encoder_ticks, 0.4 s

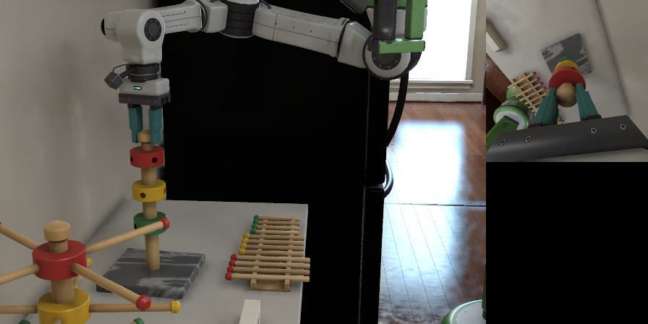R joints 38 102 -96 75 -76 87 -17, 889 22 319, 0 0 -100, 80 -60 0, 34. Torso joints 452. Base. Camera 1017 1441 671, -22 -93 -28, -97 23 -1
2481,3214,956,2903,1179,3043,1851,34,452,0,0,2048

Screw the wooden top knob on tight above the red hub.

2480,3240,917,2909,1213,3011,2462,0,452,0,0,2048
